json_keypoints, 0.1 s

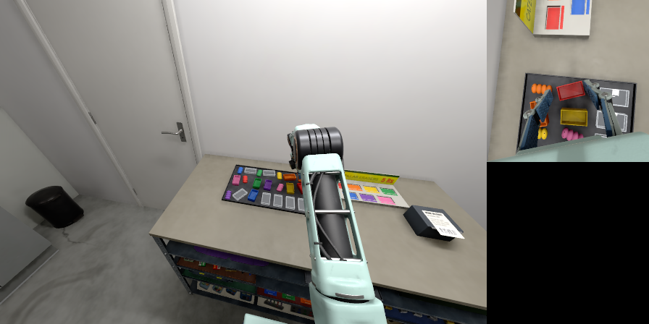R 688 -50 63, 11 -32 -94, -95 -32 0, 76. Base. Camera 6 151 666, 79 15 -60, 18 -98 0
{"arm": {"points": [675.1, -11.3, 175.4, 733.7, -35.0, 62.6, 642.6, -65.4, 62.6]}, "base": [0.0, 0.0, 0.000]}

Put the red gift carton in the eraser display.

{"arm": {"points": [671.8, -12.8, 161.8, 730.2, -35.6, 48.8, 639.1, -66.0, 48.6]}, "base": [0.0, 0.1, 0.000]}
